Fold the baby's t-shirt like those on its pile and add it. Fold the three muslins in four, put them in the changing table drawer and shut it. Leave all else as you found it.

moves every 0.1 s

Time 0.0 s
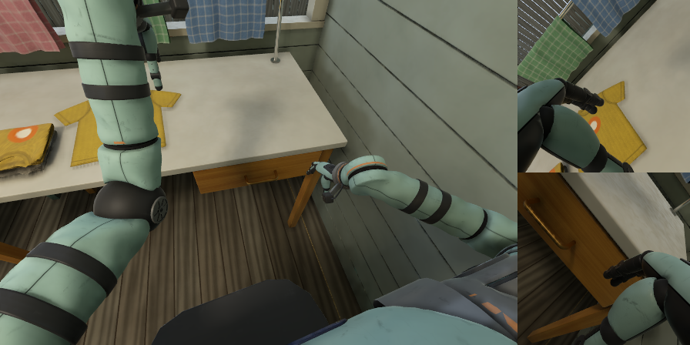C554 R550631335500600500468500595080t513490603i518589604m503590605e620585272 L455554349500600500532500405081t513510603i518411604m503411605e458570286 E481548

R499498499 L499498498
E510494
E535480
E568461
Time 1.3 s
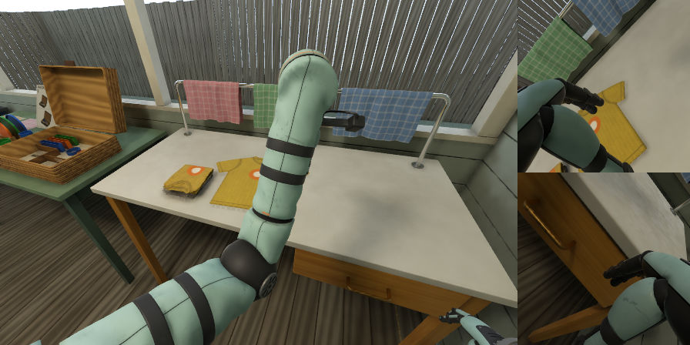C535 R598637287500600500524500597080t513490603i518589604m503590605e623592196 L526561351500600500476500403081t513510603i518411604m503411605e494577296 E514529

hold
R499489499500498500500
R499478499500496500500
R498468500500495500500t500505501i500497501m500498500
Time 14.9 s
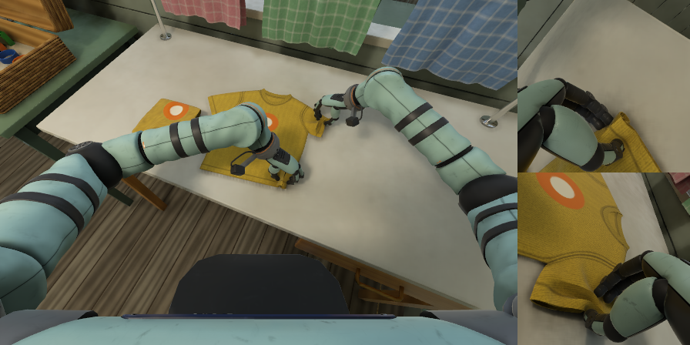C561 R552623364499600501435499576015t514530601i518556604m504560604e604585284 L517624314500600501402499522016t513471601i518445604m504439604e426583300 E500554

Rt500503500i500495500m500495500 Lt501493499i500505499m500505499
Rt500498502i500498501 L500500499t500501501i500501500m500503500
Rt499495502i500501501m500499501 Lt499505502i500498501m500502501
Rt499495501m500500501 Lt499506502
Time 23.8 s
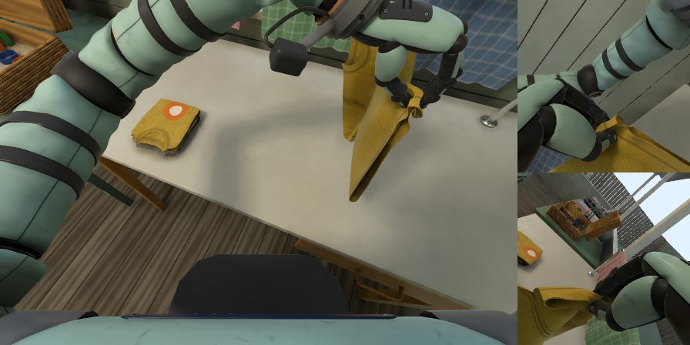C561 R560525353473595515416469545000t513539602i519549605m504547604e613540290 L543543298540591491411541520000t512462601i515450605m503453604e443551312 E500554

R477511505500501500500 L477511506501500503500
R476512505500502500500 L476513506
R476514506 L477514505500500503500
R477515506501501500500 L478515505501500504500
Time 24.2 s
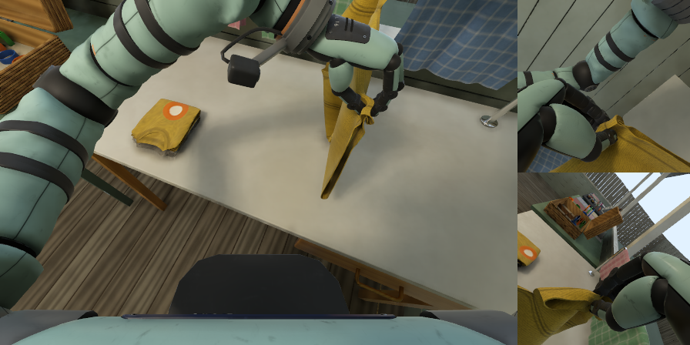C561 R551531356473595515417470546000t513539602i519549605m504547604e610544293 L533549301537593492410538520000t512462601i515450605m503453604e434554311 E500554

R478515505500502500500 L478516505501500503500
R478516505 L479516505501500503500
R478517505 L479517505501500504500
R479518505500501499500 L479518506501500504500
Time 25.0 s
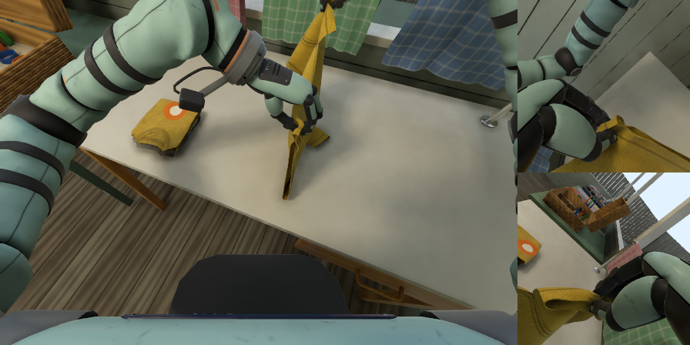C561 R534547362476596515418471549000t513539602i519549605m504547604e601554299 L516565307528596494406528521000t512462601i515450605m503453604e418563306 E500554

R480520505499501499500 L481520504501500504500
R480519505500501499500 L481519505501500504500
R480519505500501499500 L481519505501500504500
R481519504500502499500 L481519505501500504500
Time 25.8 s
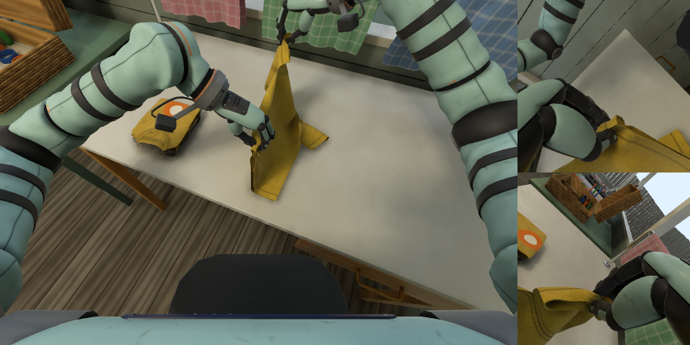C561 R516567367480597513419476553000t513539602i519549605m504547604e590562304 L499585312516599497404516521000t512462601i515450605m503453604e406570298 E500554

R481519504 L482519505501500504500
R482519505500502499500 L482519505501500504500
R481519504 L482519504501500504500
R482519504500502499500 L482520504501500504500
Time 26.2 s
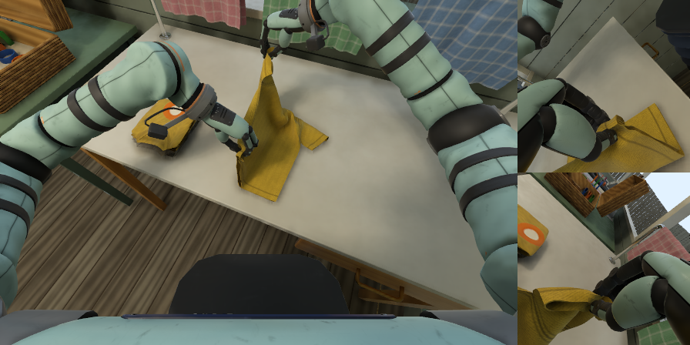C561 R509575370481597513420477556000t513539602i519549605m504547604e583566305 L491593315511599498403511522000t512462601i515450605m503453604e401573294 E500554

R482520504 L482520505501500505500
R482520505500502500500 L483520505501500505500
R483518504500502499500 L484519504501500504500
R485516503500502499500 L485516503501500504500
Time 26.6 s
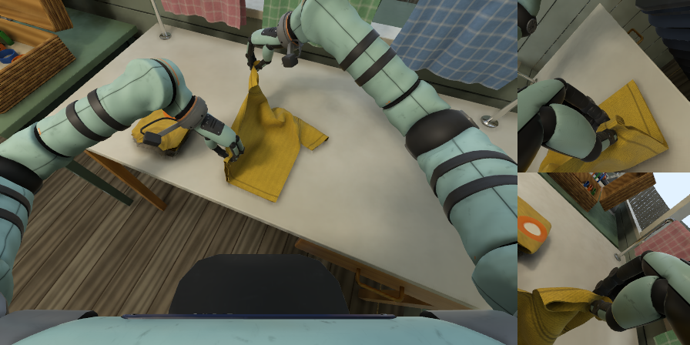C561 R500585372483598513421479558000t513539602i519549605m504547604e576570306 L483603317504600499402504522000t512462601i515450605m503453604e398575290 E500554

R488512502 L488512502501500503500e498507494
R492509501500501500500 L492509502501500502500
R497504500
L500500499
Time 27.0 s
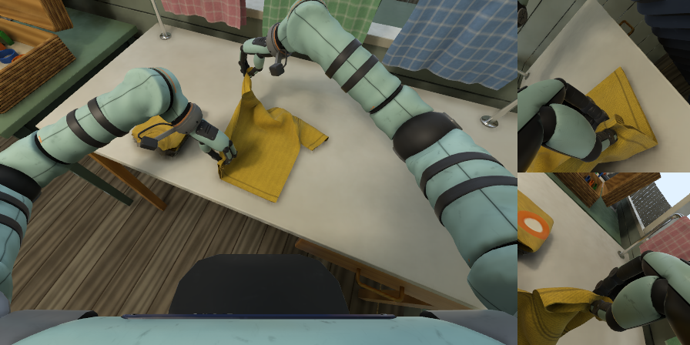C561 R496590373484598513422479559000t513539602i519549605m504547604e572571306 L479608319501600500402501522000t512462601i515450605m503453604e397577287 E500554

L501499499
hold
R500498499
hold
L501498499
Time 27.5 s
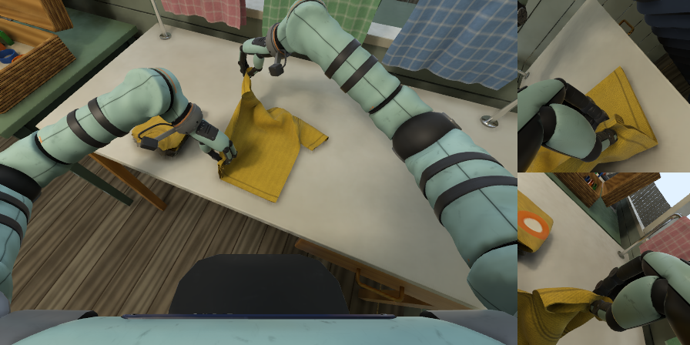C561 R496590374484598513422479559000t513539602i519549605m504547604e572571306 L479608319500600500402500522000t512462601i515450605m503453604e397577287 E500554

L502498499
hold
hold
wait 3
R503498498 L502499498 B501501500
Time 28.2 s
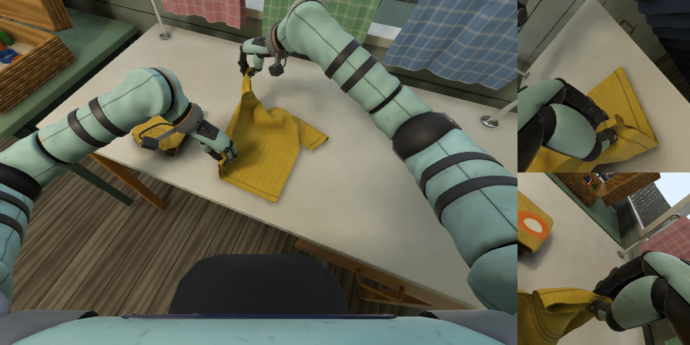C561 R496590374484598513422479559000t513539602i519549605m504547604e572571306 L479608319500600500402500522000t512462601i515450605m503453604e397577288 E500554

R505498497 L504499498 B501503500
R505499497 L505498498 B502505501
R506499497 L506498497 B502506501
R507498497 L507499496 B503507501
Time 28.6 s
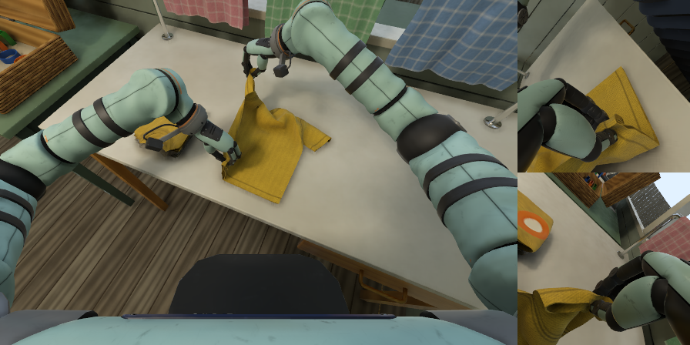C561 R498590373483598513422479559000t513539602i519549605m504547604e574572305 L481608318500600500402500522000t512462601i515450605m503453604e398577289 E500554

R509498495 L509499495 B503508501
R511499495 L510498495 B504509501
R513499494 L512498495 B505511501
R513499494500501500500 L513499495 B505512501
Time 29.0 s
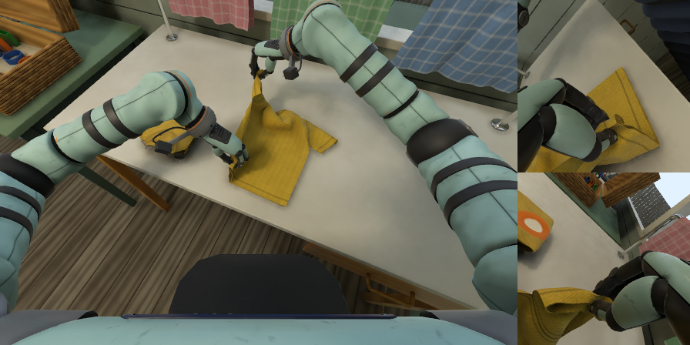C561 R502590371483598513422479559000t513539602i519549605m504547604e579573304 L485608316500600500402500522000t512462601i515450605m503453604e400578290 E500554

R513499494 L513499495 B505512502
R515498494 L514498493500501500500 B505513502
R516498493 L515498492 B505514502
R516498492 L515499493 B506515501
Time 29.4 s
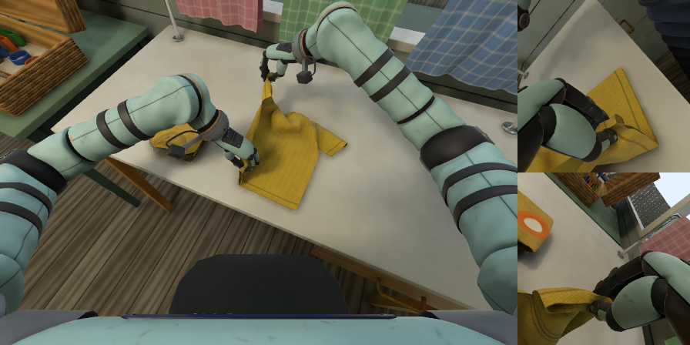C561 R510590368483598513423479560000t513539602i519549605m504547604e586574301 L492608314500600500403500523000t512462601i515450605m503453604e405579293 E500554

R516498493 L515499493 B506515501
R516499494 L516499494 B506515502
R517499493499501500500 L516498493 B506515502
R517498492 L516498493 B506515502
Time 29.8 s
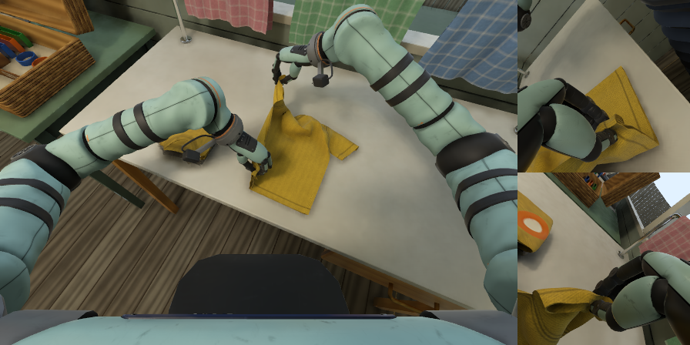C561 R517590366484598513423479561000t513539602i519549605m504547604e592574298 L500608311500600500403500523000t512462601i515450605m503453604e411579295 E500554

R516498492 L516499493501501500500 B506515502
R516498493e510504492 L515499493 B506514502
R515499493 L514498493 B506514502
R515499494 L514498493 B506514501
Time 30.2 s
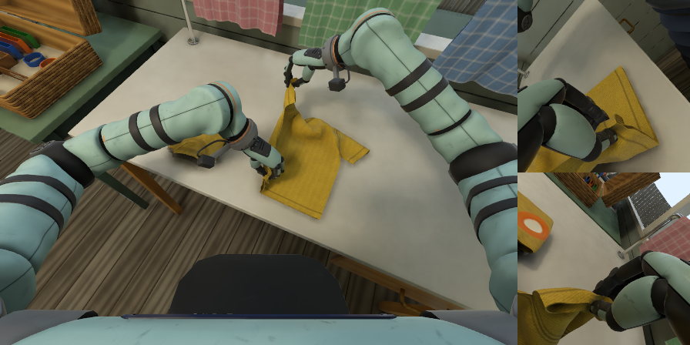C561 R524590363484598513423479561000t513539602i519549605m504547604e598576294 L506608309500600501403500524000t512462601i515450605m503453604e416580297 E500554

R513499494 L513498494 B505513501
R512498494 L512499494e513505502 B505512502
R512498494 L512499494 B505511502
R511498494500501500500 L510498495 B504509501
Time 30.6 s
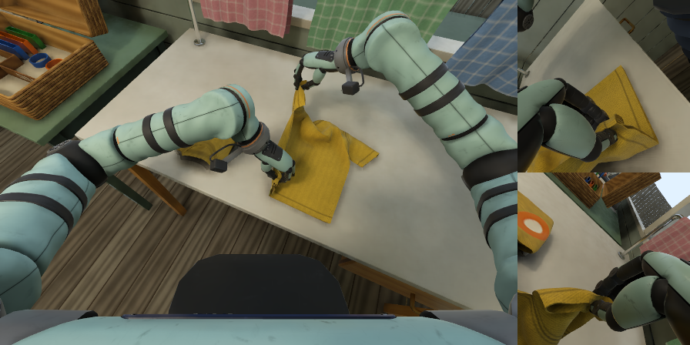C561 R530590361484598513424479561000t513539602i519549605m504547604e602576291 L512608306500600501403500524000t512462601i515450605m503453604e421581299 E500554

R509498495 L509498496500501500500 B503508501
R508498496 L508499496 B503507501
R506499496 L506499496 B502506500
R504499497 L504498497 B502505500
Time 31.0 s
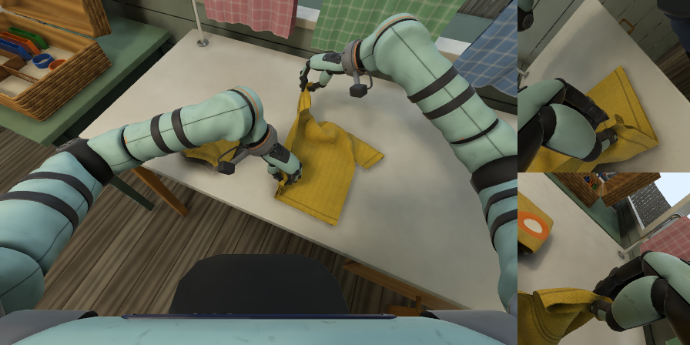C561 R533590359484598513424479562000t513539602i519549605m504547604e605576289 L515608305500600500403500524000t512462601i515450605m503453604e424581300 E500554

R503498498 L503498497 B502504501
R502498499
hold
hold
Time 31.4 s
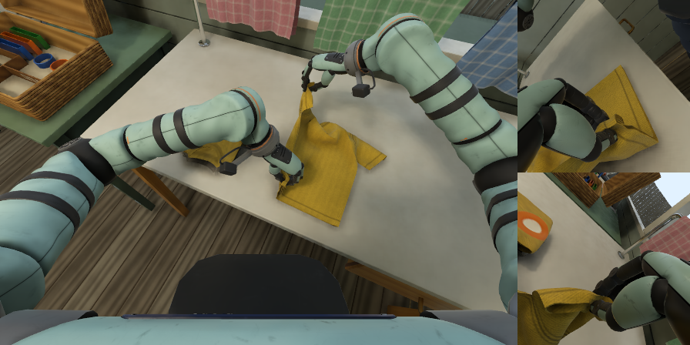C561 R534590359484598513424479562000t513539602i519549605m504547604e605575289 L515608305500600500403500524000t512462601i515450605m503453604e424581300 E500554

hold
hold
hold
R496501501500498500500 L496500500
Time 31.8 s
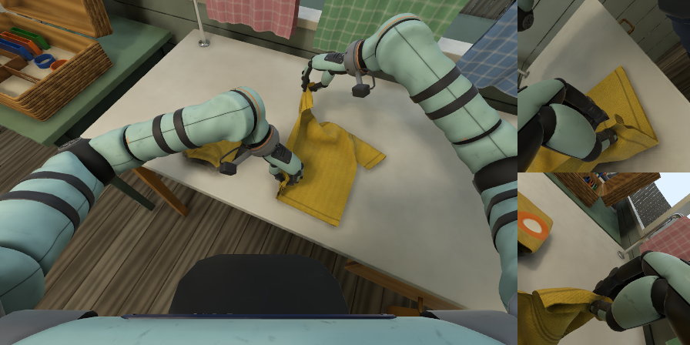C561 R533590360484598513424479561000t513539602i519549605m504547604e605575289 L515608305500600501403500524000t512462601i515450605m503453604e424581300 E500554

R492504504501495501500 L494501501
R488506506502492502500 L492502503500501500500
R486509508502491502500 L490503504500502500500
R484511509502490502500 L488504505500502500500
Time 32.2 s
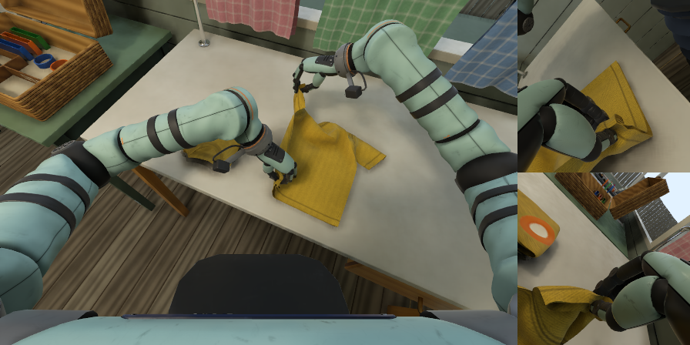C561 R528594363479597513417476551000t513539602i519549605m504547604e600578291 L511610307500600500404500526000t512462601i515450605m503453604e421582299 E500554

R483512509502489503500 L487505505500502500500
R483513508502488503500 L488506504500502500500
R484514508502489503500 L489506504501502500500
R485514508501489503500 L489505504501502500500
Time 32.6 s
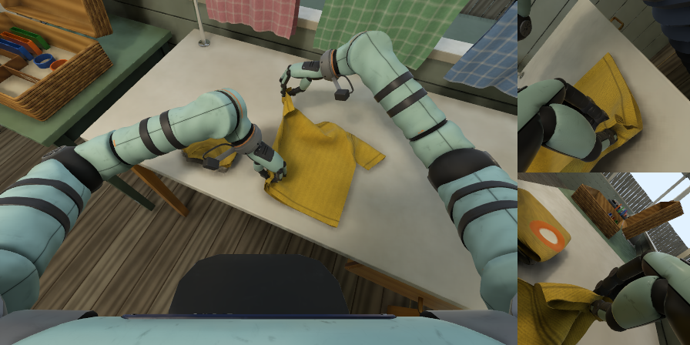C561 R521601367473596510411471535000t513539602i519549605m504547604e591581295 L507613309500600501404500529000t512462601i515450605m503453604e418583297 E500554

R485515507501489503500 L490505504500503500500
R485516507502489503500 L490505505500503500500
R485516506502489503500 L490506505500502501500
R486515505501490503500 L491506503500502501500
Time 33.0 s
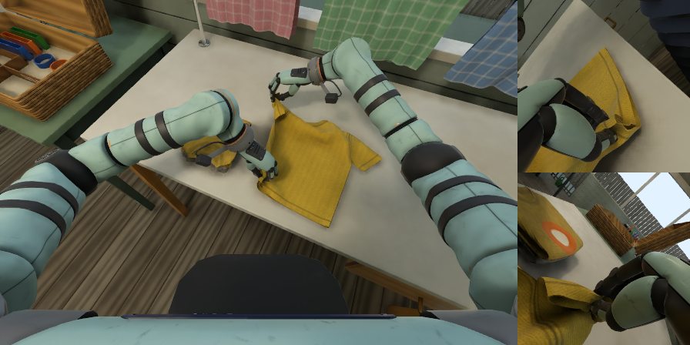C561 R514609370466594507408466519000t513539602i519549605m504547604e580582298 L502616312500600500406500533000t513462601i515450605m503453604e415583295 E500554

R488514505501491503500 L493505502500503500500
R491511503501493502500 L495503502
R493507501500495502500 L496502502500502500500
R497503500
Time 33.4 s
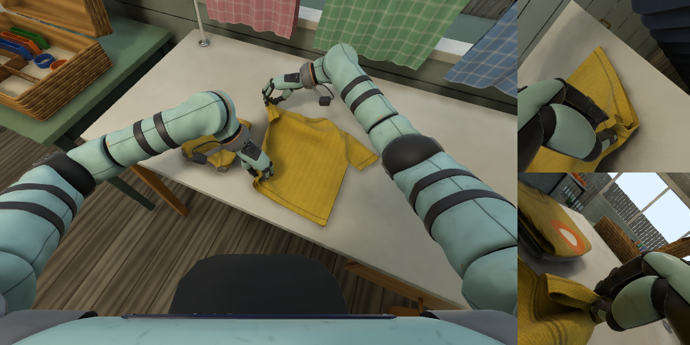C561 R510614372462592503408462510000t513540602i519549605m504547604e571581302 L500618313500600500407500536000t513462601i515450605m503453604e414584294 E500554

hold
R500498498501500499500
R500498498
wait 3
R501498499
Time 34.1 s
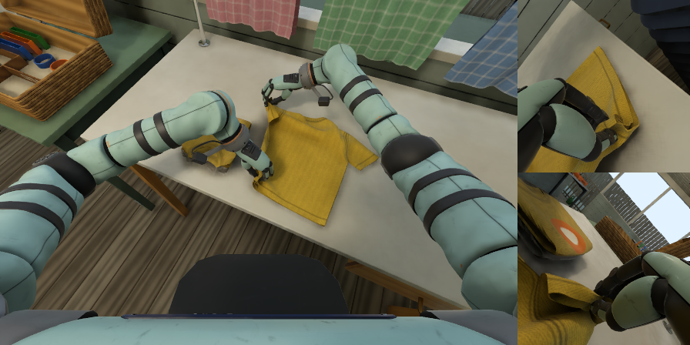C561 R510614372463593504408463510000t513540602i519549605m504547604e571581302 L500618313500600500407500536000t513462601i515450605m503453604e414584295 E500554

R502498499
hold
hold
R500498498
hold
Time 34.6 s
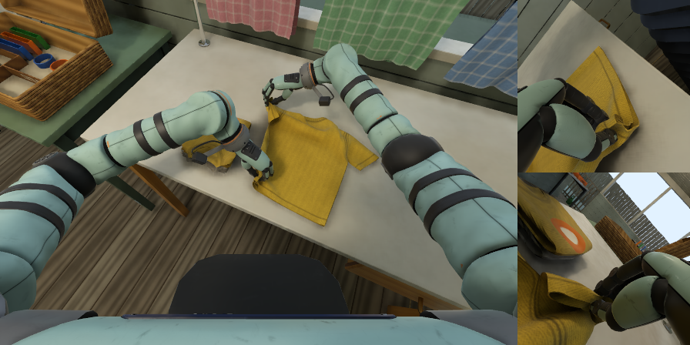C561 R511614372463593504408463510000t513540602i519549605m504547604e571581302 L500618313500600500407500536000t513462601i515450605m503453604e414584295 E500554

R501495498500501500500
R504491496500503499500 L499498498
R506486493500506498500
R508482491499509498500 L500497497
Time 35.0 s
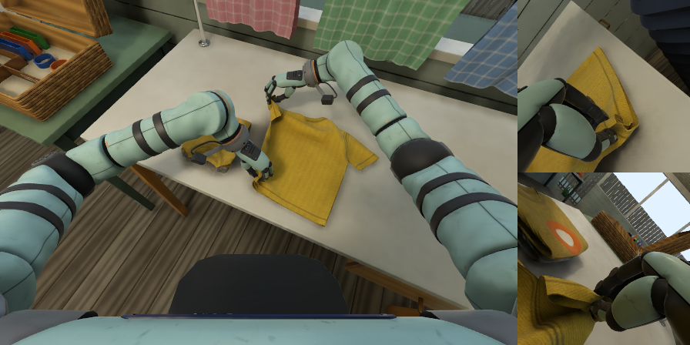C561 R513610371465594506408465516000t513540602i519549605m504547604e575582300 L500618312500600500407500536000t513462601i515450605m503453604e414584294 E500554

R510481490499511497500 L500497497
R512483489499512496500 L499498497
R513487489498513496500
R514491490498513496500 L499498498
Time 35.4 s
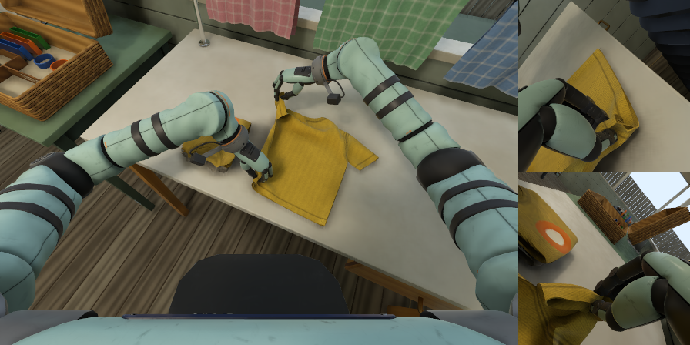C561 R518604367472595510410470532000t513539602i519549605m504547604e587583296 L500617312500600500407500536000t513462601i515450605m503453604e413584294 E500554

R514494490498513496500 L499498498
R514495489497513495500 L500499498
R515496489497513495500 L500500497500501500500
R516497490497513495500
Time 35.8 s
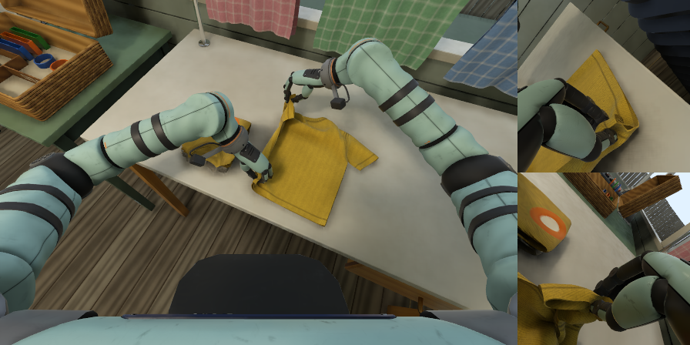C561 R525603363482598511418479553000t513539602i519549605m504547604e596581292 L500618311500600500407500537000t513462601i515450605m503453604e413584294 E500554

R516499490496514495500 L500500498500501500500
R517503489496514495500 L500500498501501500500
R517507489496514495500 L499500498501501500500
R517511488496514496500 L499500498500501500500
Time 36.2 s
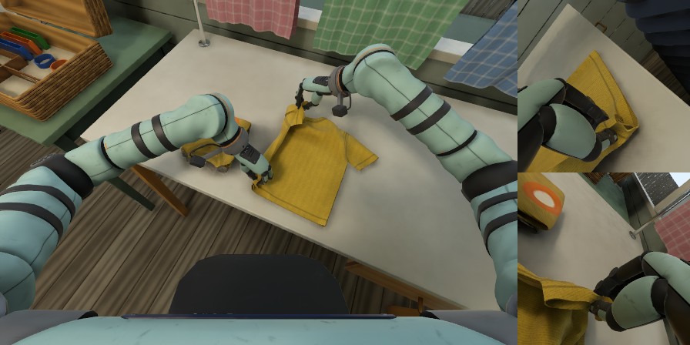C561 R533605358492599508430488571000t513539602i519549605m504547604e603580288 L499618311500600501408500538000t513462601i515450605m503453604e413584294 E500554

R515513489496513496500 L500500498500501500500
R513514491495511496500 L500500498500501500500
R511515492495509497500 L499501498500501500500
R509516493497507497500 L499501498500501500500
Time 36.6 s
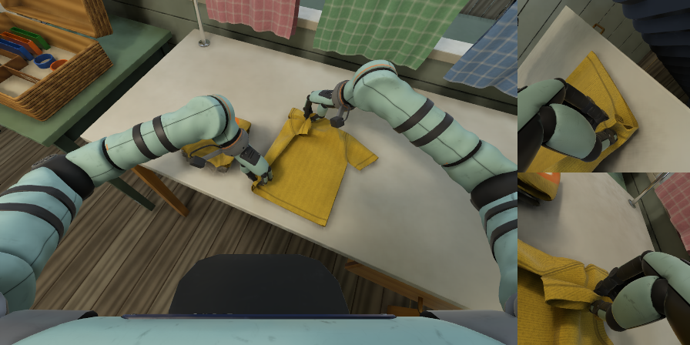C561 R539613354497600503442496581000t513540602i519549605m504547604e606581284 L499619310500600501408500540000t513462601i515450605m503453604e413585294 E500554

R507514494497505497500 L500500498500501500500
R505512496498503498500 L500500498500501500500
R503507498499502499500
R501502498
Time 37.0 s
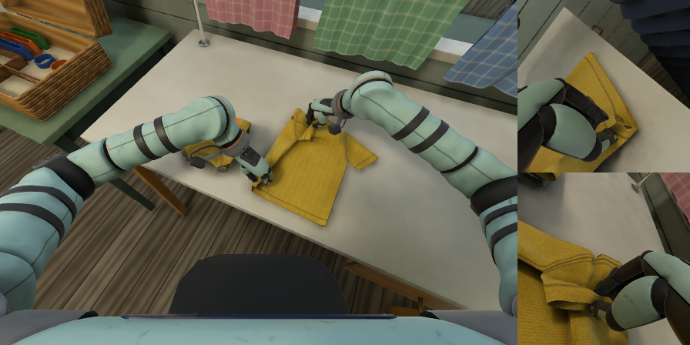C561 R541617353500600500446500584000t513540602i519549605m504547604e607583283 L500619310500600500409500541000t513462601i515450605m503453604e413585294 E500554

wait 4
L499499499
hold
L499499499
hold
hold
Rt503521488i497480490m500491496 Lt503481490i502518492m500507497
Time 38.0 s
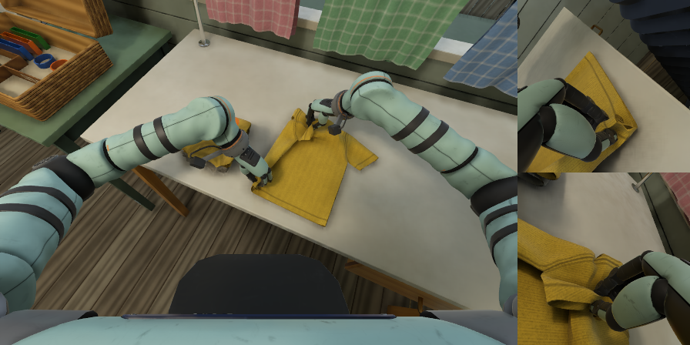C561 R541618353500600500446500584000t513540602i519549605m504547604e607583282 L499620310500600500409500541000t513462601i515450605m503453604e413585294 E500554

Rt501510496i498487495m500495498 Lt503483492i502516493m500506497
R499498498t500494502i498498499m500502501 Lt502486494i500515495m501505498
R500498497t499488503i498502500m500504501 L500498498t500495498i498508497m501501499
R501498497t499485503i498504500m500507501 L501498498t499510502i499499500m500494501
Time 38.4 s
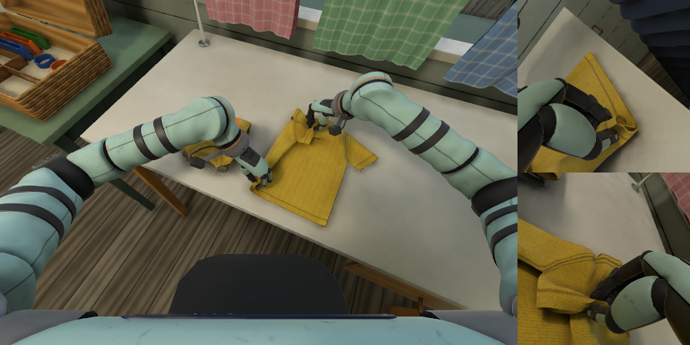C561 R542617353500600500446500584005t513532604i518550605m504550605e607583282 L500619310500600500409500541000t514463602i518450605m504452604e413585294 E500554

R501498496t500485501i499506500m500507500 L502499498t499514503i499495500m500493501
R501498496t500494500i500504500m500504500 L503499497t499514503m500494501
R502498496t500495500i500505500m500505500 L504498496t500511501i500493500m500494500
R503497495t500498500 L504498496t500505500i500496500m500496500
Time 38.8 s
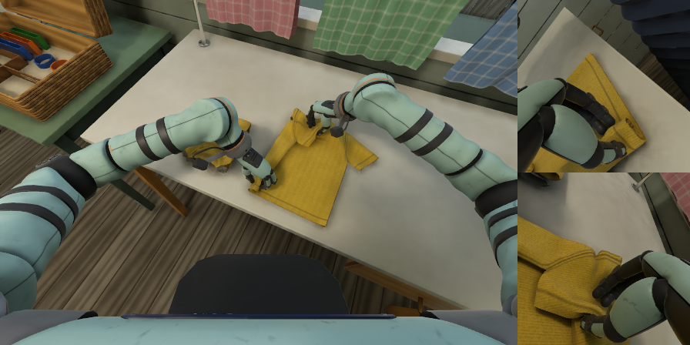C561 R542617351500600500446500584022t513522605i518556605m504556605e608583281 L501619309500600500409500541021t513478605i518444605m504444605e414585294 E500554

R503497495t500496500i500505500m500505500 L505498496t500505500i500494500m500494500
R504493495500499500500 L509498495i500497500m500497500
R505486494500497500500t500495500i500505500m500505500 L514498492t500505500i500495500m500495500
R506481494500496500500 L519497489t500504500e516505503
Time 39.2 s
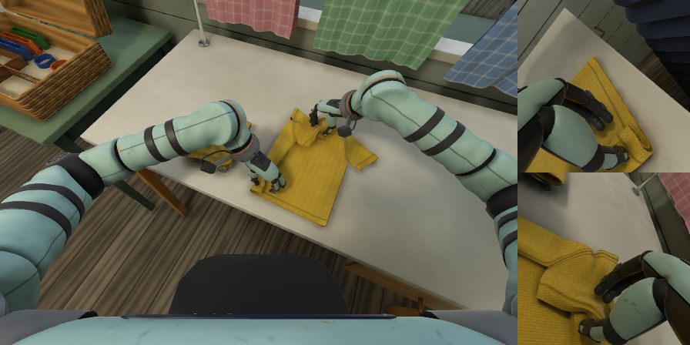C561 R545613349500600500443500582032t513517605i518562606m504562605e611581280 L506619307500600500409500541031t513482605i518439605m504439605e417586295 E500554

R508478493500494500500t500496500i500503500m500503500 L522497488t500504500i500496500m500496500e519506503
R509478492500493500500t500497500i500502500m500502500 L522495488t500503500
R510481492500492500500 L520493488
R512484492500491500500i500501500m500501500 L518490489t500502500i500499500m500499500
